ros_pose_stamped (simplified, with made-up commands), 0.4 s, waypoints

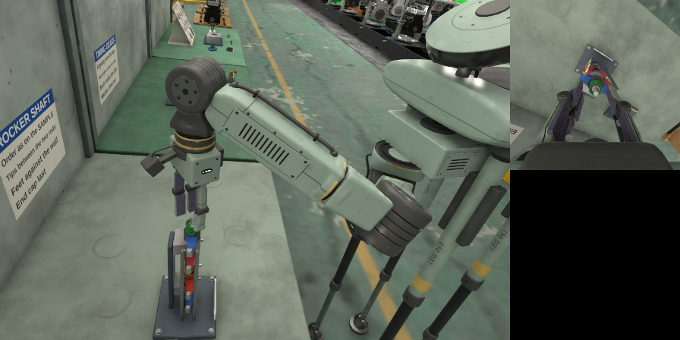R 747 70 276, 0 0 -100, -29 96 0, 41. Base. Camera 833 527 689, -33 -77 -55, -94 31 13
pose: {position: {x: 0.7473, y: 0.0705, z: 0.2758}, orientation: {x: 0.148, y: -0.989, z: 0.000, w: 0.001}}
gripper: {position: 0.0407}
base: {forward: 0.0000, left: 0.0000, turn_left: 0.000}

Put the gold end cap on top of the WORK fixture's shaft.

pose: {position: {x: 0.7410, y: 0.0069, z: 0.3004}, orientation: {x: 0.290, y: -0.957, z: -0.002, w: -0.001}}
base: {forward: -0.0004, left: -0.0002, turn_left: 0.000}
